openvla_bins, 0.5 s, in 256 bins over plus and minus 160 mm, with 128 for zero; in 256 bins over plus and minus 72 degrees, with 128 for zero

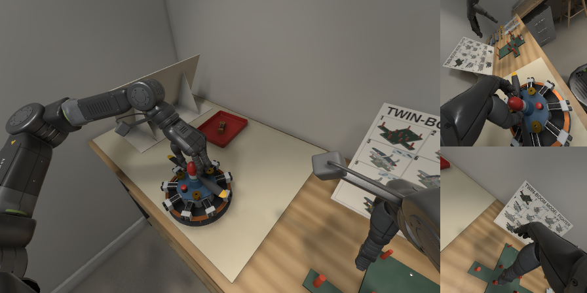R 241 131 309, 8 73 68, 67 -54 51, 96, tips 15 -12 123, 21 106 124, 4 106 125, -13 107 122, -28 104 102. L -77 59 549, 7 73 68, -86 -30 42, 36, tips 15 -21 124, 24 -73 126, 6 -72 125, -10 -40 64, -21 -39 58. Base. Camera 1398, -8 -73 -68

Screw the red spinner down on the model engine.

127 128 128 128 128 128 255 128 128 128 128 128 128 128 128 128 128 128 128 128 128 128 127 128 128 122 63 68 97 128 128 128 128 128 128 128 128 128 128 128 129 128 128 129 128 128 128
